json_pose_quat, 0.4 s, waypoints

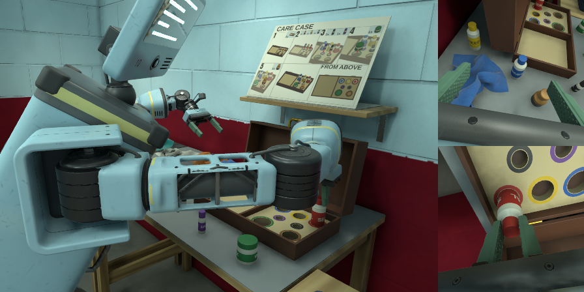R 665 -78 107, 24 11 -96, -39 92 1, 23. L 501 454 204, 40 -73 -55, -88 -47 -1, 110. Base. Camera 104 -770 477, 33 91 -25, 94 -33 3
{"right": {"position": [0.665, -0.078, 0.107], "rotation": [0.130, -0.195, 0.972, 0.030], "gripper": 0.023}, "left": {"position": [0.501, 0.454, 0.204], "rotation": [0.240, 0.753, -0.454, 0.411], "gripper": 0.110}, "base": [0.000, 0.000, 0.000]}

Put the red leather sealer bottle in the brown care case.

{"right": {"position": [0.664, -0.078, 0.101], "gripper": 0.016}}
